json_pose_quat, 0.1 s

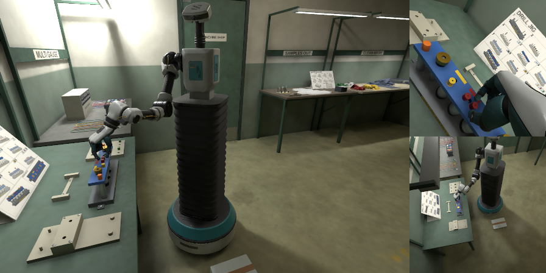R 630 -238 124, 3 -1 -100, 86 -50 3, 11, tips 15 29 124, 15 64 125, 7 45 64, -10 43 56, -22 41 52. Base. Camera 1258 470 555, -87 -31 -38, -33 94 0
{"arm": {"position": [0.630, -0.238, 0.124], "rotation": [0.013, 0.867, 0.499, 0.009], "gripper": 0.011, "thumb": [0.015, 0.029, 0.124], "index": [0.015, 0.064, 0.125], "middle": [0.007, 0.045, 0.064], "ring": [-0.010, 0.043, 0.056], "little": [-0.022, 0.041, 0.052]}, "base": [0.000, 0.000, 0.000]}

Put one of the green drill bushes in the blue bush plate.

{"arm": {"position": [0.630, -0.238, 0.126], "gripper": 0.013, "thumb": [0.015, 0.028, 0.124], "index": [0.015, 0.066, 0.125], "middle": [0.007, 0.043, 0.070], "ring": [-0.010, 0.041, 0.061], "little": [-0.022, 0.041, 0.055]}}
